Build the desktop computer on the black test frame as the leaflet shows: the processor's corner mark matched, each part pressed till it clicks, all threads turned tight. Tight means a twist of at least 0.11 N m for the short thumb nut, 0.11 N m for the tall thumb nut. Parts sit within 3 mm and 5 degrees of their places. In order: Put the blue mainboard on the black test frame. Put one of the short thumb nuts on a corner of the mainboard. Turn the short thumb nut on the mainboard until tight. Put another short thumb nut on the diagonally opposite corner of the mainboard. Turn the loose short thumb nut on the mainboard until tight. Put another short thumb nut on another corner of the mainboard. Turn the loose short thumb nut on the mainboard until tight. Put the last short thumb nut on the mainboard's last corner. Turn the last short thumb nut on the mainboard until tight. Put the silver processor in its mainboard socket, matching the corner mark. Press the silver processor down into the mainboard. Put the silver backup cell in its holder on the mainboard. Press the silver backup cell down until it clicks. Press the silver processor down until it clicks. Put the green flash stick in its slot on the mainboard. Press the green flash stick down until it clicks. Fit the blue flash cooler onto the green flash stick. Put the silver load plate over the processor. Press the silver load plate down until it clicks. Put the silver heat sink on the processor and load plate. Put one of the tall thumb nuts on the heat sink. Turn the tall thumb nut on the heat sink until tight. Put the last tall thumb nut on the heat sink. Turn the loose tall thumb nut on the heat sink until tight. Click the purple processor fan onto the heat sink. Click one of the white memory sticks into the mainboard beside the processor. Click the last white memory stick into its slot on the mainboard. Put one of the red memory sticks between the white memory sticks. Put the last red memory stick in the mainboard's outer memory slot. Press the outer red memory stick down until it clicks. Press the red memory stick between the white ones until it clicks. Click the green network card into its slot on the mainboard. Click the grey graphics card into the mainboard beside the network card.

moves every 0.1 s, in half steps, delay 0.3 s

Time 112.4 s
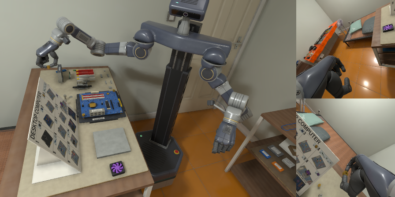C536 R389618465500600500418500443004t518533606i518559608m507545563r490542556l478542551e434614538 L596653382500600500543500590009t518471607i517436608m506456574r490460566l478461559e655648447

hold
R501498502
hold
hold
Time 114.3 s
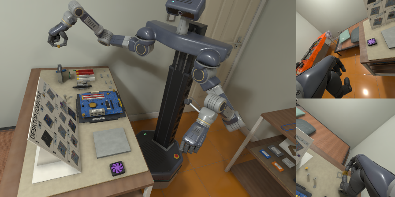C536 R386610516500600500405500470004t518533606i518559608m507545563r490542556l478542551e445608574 L555653378500600500568500573009t518471607i517436608m506456574r490460566l478461559e630648423

B500500427
B500500431
B500500437
B500501444
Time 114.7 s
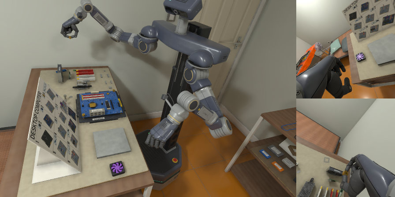C536 R390611557500600500400500493004t517533606i518559608m507545563r490543556l478542551e462609599 L523653383500600500583500556009t518471607i517436608m506456574r490460566l478461559e606648409

B500501453
B500500463
B500500473
B500500485
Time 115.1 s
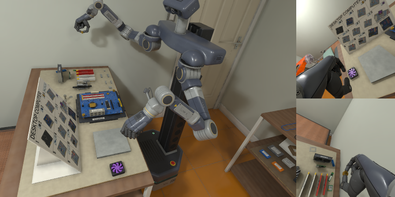C536 R400610586500600500401500510004t517533606i518559608m507545563r490543556l478542551e478609615 L500653392500600500592500540009t518471607i517436608m506456574r490460566l478461559e587648403

hold
hold
R505508485500496500500 B500500500
R506520468500492500500
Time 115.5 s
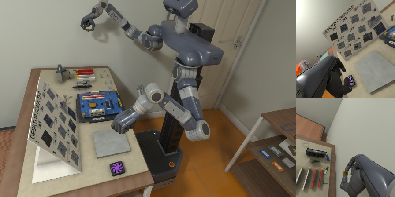C536 R404610595500600500401500516004t517533606i518559608m507545563r490543556l478542551e484609620 L494653396500600500594500535009t518471607i517436608m506456574r490460566l478461559e581648402

R507538442500486500500
R508554420501480502500
R510564408501478502500e490544483
R513566401498476501500e488540479
